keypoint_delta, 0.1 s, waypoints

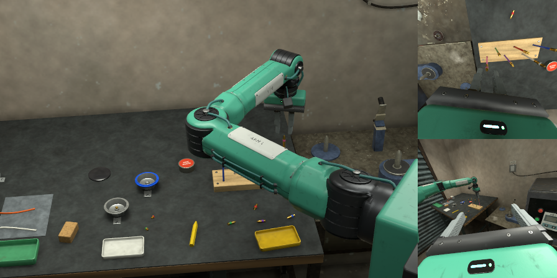R 754 887 1179, -65 7 76, 76 -4 65, 110. L 169 1110 1638, 0 100 1, -98 0 20, 24. Camera 1280, -2 57 82, 100 4 0

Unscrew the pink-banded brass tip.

R500500500500500500500500500 L501505501504501501495501499
